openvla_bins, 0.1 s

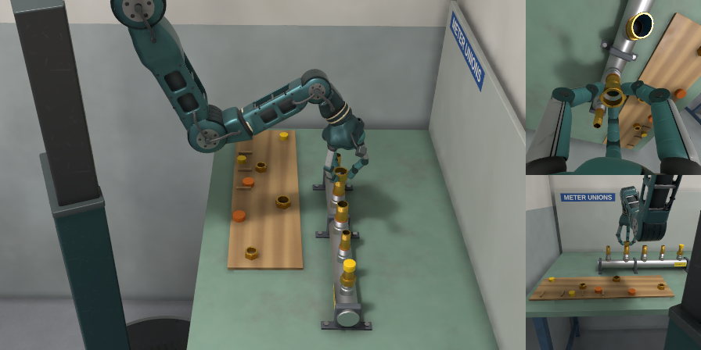R 189 -7 1642, 1 80 60, -98 -10 15, 30, tips 0 -23 152, 19 11 152, -22 13 152. Base. Camera 1960, 0 -80 -60

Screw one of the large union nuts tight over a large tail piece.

128 131 130 128 128 128 27 128 128 128 128 128 128 128 128 128 128 128 128
